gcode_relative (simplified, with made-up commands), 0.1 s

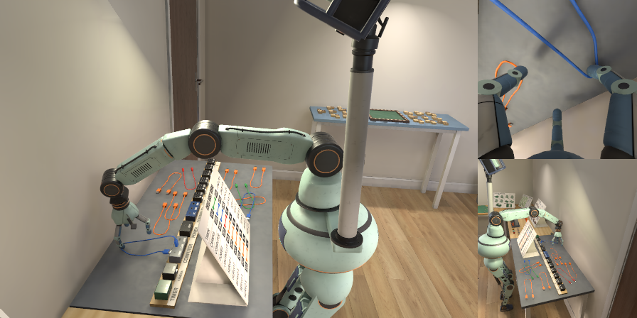R 643 10 32, -9 -24 -97, 98 17 -13, 104, tips 0 -60 147, 53 29 147, -52 29 147. Base. Camera 180 1069 843, 7 -91 -41, -100 -9 4

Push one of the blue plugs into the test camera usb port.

G91 G1 X1.7 Y-8.8 Z0.1 A0.0 B0.0 C0.0 S104.4
